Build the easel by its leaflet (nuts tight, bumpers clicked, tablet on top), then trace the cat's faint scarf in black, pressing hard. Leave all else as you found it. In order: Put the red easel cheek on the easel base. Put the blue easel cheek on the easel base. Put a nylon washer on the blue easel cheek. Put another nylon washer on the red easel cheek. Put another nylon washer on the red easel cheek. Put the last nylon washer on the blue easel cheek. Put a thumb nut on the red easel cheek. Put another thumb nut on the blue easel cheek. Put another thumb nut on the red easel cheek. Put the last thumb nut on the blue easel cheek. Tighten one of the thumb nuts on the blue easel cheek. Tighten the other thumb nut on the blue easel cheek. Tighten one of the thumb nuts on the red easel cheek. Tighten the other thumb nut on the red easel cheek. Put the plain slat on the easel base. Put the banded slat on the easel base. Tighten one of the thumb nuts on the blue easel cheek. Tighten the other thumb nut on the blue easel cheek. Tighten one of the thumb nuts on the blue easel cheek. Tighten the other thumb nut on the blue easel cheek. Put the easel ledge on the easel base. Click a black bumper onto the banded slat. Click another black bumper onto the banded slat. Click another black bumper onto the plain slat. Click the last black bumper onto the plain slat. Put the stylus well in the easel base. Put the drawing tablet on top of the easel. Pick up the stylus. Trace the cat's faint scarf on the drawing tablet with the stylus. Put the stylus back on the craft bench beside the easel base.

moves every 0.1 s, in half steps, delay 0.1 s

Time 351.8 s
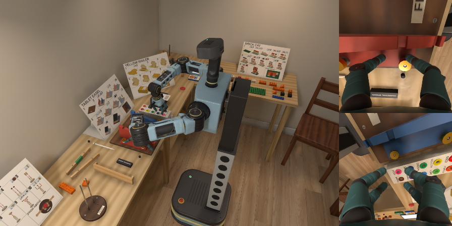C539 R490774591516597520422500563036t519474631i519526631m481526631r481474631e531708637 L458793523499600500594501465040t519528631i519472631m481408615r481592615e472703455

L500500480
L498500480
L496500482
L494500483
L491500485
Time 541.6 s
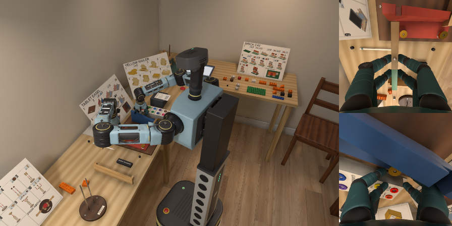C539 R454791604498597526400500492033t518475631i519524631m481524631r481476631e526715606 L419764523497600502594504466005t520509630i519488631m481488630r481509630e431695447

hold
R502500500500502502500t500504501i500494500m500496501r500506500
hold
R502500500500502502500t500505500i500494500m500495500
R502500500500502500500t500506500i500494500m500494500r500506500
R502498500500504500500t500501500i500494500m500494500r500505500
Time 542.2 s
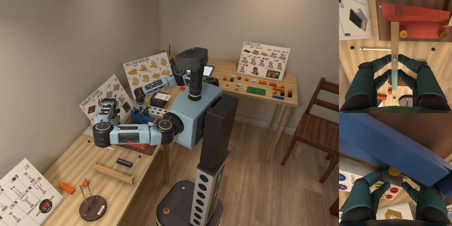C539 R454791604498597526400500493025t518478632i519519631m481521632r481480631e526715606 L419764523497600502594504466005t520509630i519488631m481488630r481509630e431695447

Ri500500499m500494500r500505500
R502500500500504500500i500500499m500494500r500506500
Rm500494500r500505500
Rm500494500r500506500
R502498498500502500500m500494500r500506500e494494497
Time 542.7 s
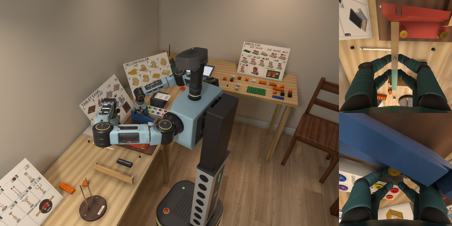C539 R454791604499597526400500495024t518478632i519519631m481512631r481488631e526715606 L419764523497600502594504466005t520509630i519488631m481488630r481509630e431695447

R502498498500504500500m500494500r500506500
R502498500500506500500t500507498i500492498m500492497r500507497
R504498500500518500500t500519493i500475489m500477486r500522486
R506498501500530502500t500529485i500461476m500465471r500535472
R506498499500540502500t500531483i500458471m500462467r500537468
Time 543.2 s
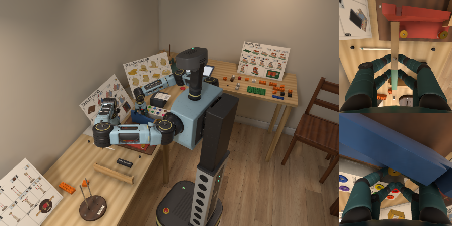C539 R454791604501597526400500501020t518480631i519517631m481505630r481495630e525715605 L419764523497600502594504466005t520509630i519488631m481488630r481509630e431695447

R506498499500542500500r500537468
R506498497500544500500
R506498499500544500500
R505498494500536500500i500459471
R503496492500526500500
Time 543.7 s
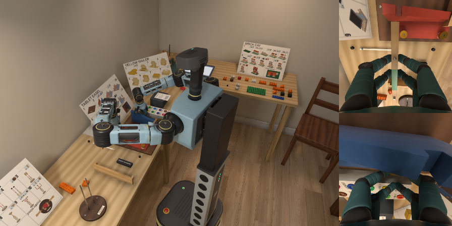C539 R456792605508597525405500532017t517482630i519515630m481505630r481495630e523716603 L419764524497600502594504466005t520509630i519488631m481488630r481509630e431695447

R501496490500518500500
R501496492500516502500
R501496492498516502500
R501496490498518502500
R501496490498526500500
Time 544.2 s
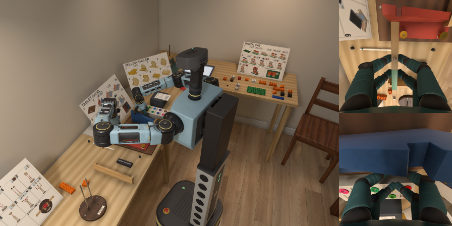C539 R456791605511597524410500544017t517482630i519515630m481505630r481495630e523717603 L420764524497600502594504466005t520509630i519488631m481488630r481509630e431695447

R501496488500534500500
R499496488498532500500
R497498486498524502500
R495498485498518502500i499463473e491496491
R496498483498516502500t502528485i499464474
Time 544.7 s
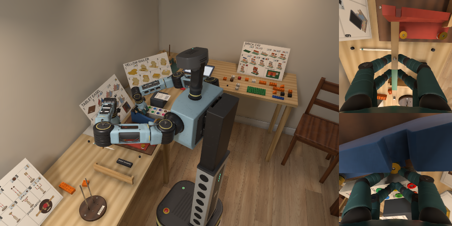C539 R457791605516596521421500561013t517483630i519512629m481504630r481495630e522717601 L420763524496600501594504466005t520509630i519488631m481488630r481509630e431695447

R496498483498516502500
R496498483498514502500
R493498485496510502500
hold
hold
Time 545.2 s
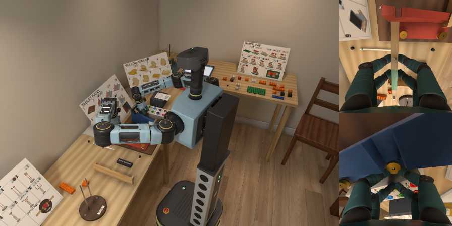C539 R458791605518596520427499568013t517483630i519512629m481504630r481495630e521717601 L420763524496600501594504466005t520509630i519488631m481488630r481509630e431695447

hold
R488496475498500504500t501522490i500471482m500470478r500530478
R485494468496498504500t501508497i500489495m500489494r500511494
R485494468496496504500t500499500i500501500m500501500r500499500
R485492470496494504500t501497500i500502500m500503500r500497500
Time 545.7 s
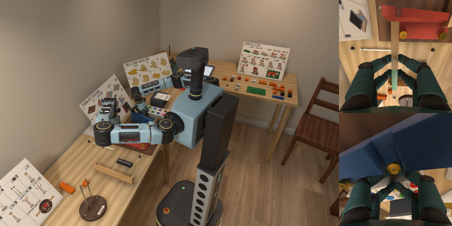C539 R458791604518596520427500568017t516482630i519515630m481505630r481494630e521717601 L420763524496600501594504466005t520509630i519488631m481488630r481509630e431695447

R490494479498494502500t501497500i500501499m500504500r500495500
R499496492498494502500t501490500i500507499m500518500r500483500
R501498494498494500500t501487501i500509500r500483501
R501496494500494500500t502487500
R501494494502494500500t502490499i500503500m500507500r500493500
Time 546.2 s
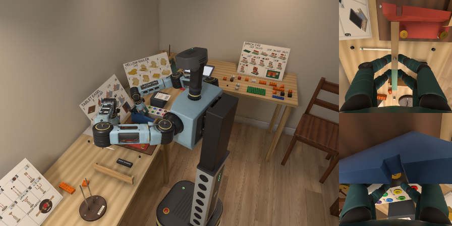C539 R455791601516597518424500564037t518471631i519524631m481521631r481479631e521717601 L419764523497600502594504466005t520509630i519488631m481488630r481509630e431695447

R501490494502494500500t502493499i500501500
R500480496500492500500t501496500
R502468496500490500500
R502456500500488500500t500501500
R504452502500486500500t499507500
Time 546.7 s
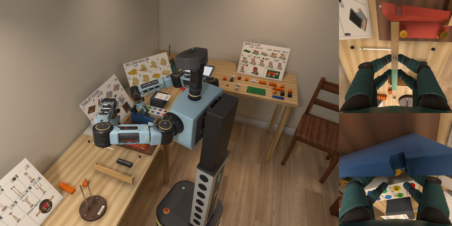C539 R455786601514597520419500559047t520463631i519526631m481525631r481474631e521715602 L419764523497600502594504466005t520509630i519488631m481488630r481509630e431695447

R502462502500488500500t499510500
hold
Rt500505500
hold
hold
hold
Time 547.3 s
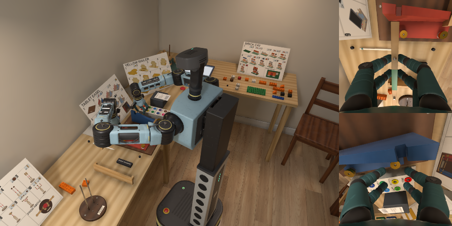C539 R455782601513597521416500555036t519474631i519526631m481525631r481474631e522713603 L419764523497600502594504466005t520509630i519488631m481488630r481509630e431695447

hold
R504498500
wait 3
R527486493500488500500r500501500
R556474483500474500500t500504500i500494499m500494499r500507499
R589466473500452500500t500499500i500500501m500500501r500501500e575476560
R612468465500434498500t500505499i500492498m500492498r500508498e587472561
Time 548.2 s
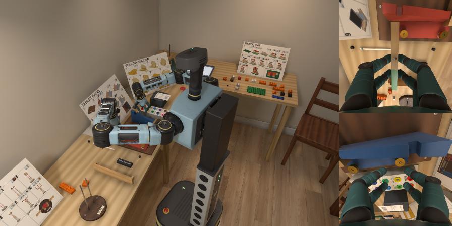C539 R462779599510597523410499544032t519476631i519524630m481523630r481478630e529711609 L419764523497600502594504466005t520509630i519488631m481488630r481509630e431695447

R624476462502424496500t500499501i500502501m500502501r500497501
R622486460500424496500
R604510466500442496500m500504501
R577528475498462496500r500498500
R546530484498482498500
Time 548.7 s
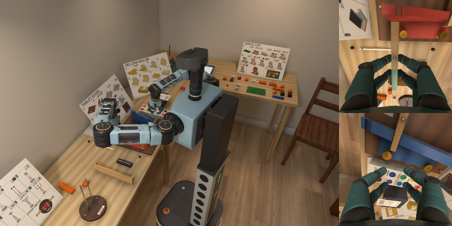C539 R483777592499596526400499500034t519475631i519525631m481524631r481475631e545708618 L420763523497600502594504466005t520509630i519488631m481488630r481509630e431695447

R521518492498492498500
hold
hold
hold
R502512500t500501500i500499500
R502528500
